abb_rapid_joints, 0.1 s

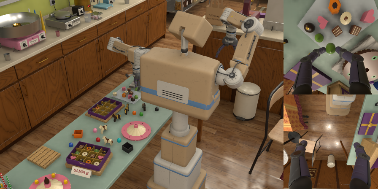R joints 138 7 -112 82 -84 48 68, 386 -139 426, 0 0 -100, 0 100 0, 126, tips 0 -74 146, 0 74 147. L joints 88 74 -118 100 -60 -6 -15, 289 496 68, 0 0 -100, 64 77 0, 25, tips 0 21 146, 0 -21 147. Torso joints 631. Base. Camera -1415 -616 1298, 71 45 -54, 52 -85 -3
T_ROB_R: MoveAbsJ [137.7,7.3,-112.3,82.3,-83.9,48.3,68.0], vmax, fine, tool0;
T_ROB_R: g_MoveTo 126.1;
T_ROB_R: Set_thumb [0.0,-74.4,146.1];
T_ROB_R: Set_index [0.0,73.6,146.7];
T_ROB_L: MoveAbsJ [87.9,74.2,-118.1,100.1,-60.1,-6.0,-15.3], vmax, fine, tool0;
T_ROB_L: g_MoveTo 24.6;
T_ROB_L: Set_thumb [0.0,20.6,145.7];
T_ROB_L: Set_index [0.0,-20.6,146.6];
Set_torso [630.7];
Set_base [0.0,0.0,0.0];

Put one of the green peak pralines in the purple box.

T_ROB_R: MoveAbsJ [137.7,7.3,-112.2,82.3,-84.0,48.3,68.1], vmax, fine, tool0;
T_ROB_L: MoveAbsJ [93.0,85.3,-115.8,108.2,-67.9,-7.1,-18.9], vmax, fine, tool0;
T_ROB_L: g_MoveTo 9.7;
T_ROB_L: Set_thumb [0.0,16.6,144.4];
T_ROB_L: Set_index [0.0,-14.4,145.1];
Set_base [0.2,0.0,0.0];
